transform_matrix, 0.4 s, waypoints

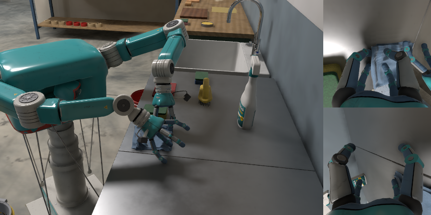R 659 169 49, 62 52 -58, -77 28 -58, 118, tips 0 -66 123, 65 0 124, 0 65 124, -66 0 123. L 522 228 24, 33 -20 -92, 94 13 31, 44, tips 0 29 127, 24 0 126, 0 -29 126, -26 0 126. Camera 1265 -362 653, -68 53 -50, 60 80 2
right matrix: 0.138 -0.768 0.625 0.659 -0.808 0.278 0.520 0.169 -0.573 -0.576 -0.582 0.049; gripper: 0.118; thumb: 0.000 -0.066 0.123; index: 0.065 0.000 0.124; middle: 0.000 0.065 0.124; ring: -0.066 0.000 0.123
left matrix: -0.057 0.943 0.326 0.522 0.972 0.127 -0.197 0.228 -0.228 0.306 -0.924 0.024; gripper: 0.044; thumb: 0.000 0.029 0.127; index: 0.024 0.000 0.126; middle: 0.000 -0.029 0.126; ring: -0.026 0.000 0.126

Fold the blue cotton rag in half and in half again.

right matrix: 0.138 -0.769 0.624 0.660 -0.808 0.277 0.520 0.168 -0.573 -0.576 -0.583 0.053; gripper: 0.125; index: 0.069 0.000 0.122; middle: 0.000 0.072 0.121
left matrix: -0.058 0.944 0.326 0.521 0.972 0.127 -0.197 0.231 -0.228 0.305 -0.925 0.029; gripper: 0.126; thumb: 0.000 0.066 0.123; index: 0.065 0.000 0.123; middle: 0.000 -0.076 0.119; ring: -0.065 0.000 0.123
